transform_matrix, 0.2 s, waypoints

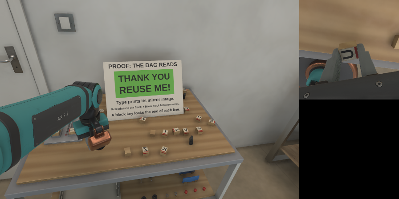R 527 -86 99, 0 0 -100, 47 -88 0, 29. Camera 47 -225 631, 82 -11 -56, -9 -99 5
matrix: 0.881 0.474 -0.004 0.527 0.474 -0.881 -0.002 -0.086 -0.004 0.000 -1.000 0.099; gripper: 0.029

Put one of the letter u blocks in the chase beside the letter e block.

matrix: 0.584 0.812 -0.004 0.555 0.812 -0.584 -0.003 -0.054 -0.004 -0.001 -1.000 0.105; gripper: 0.020
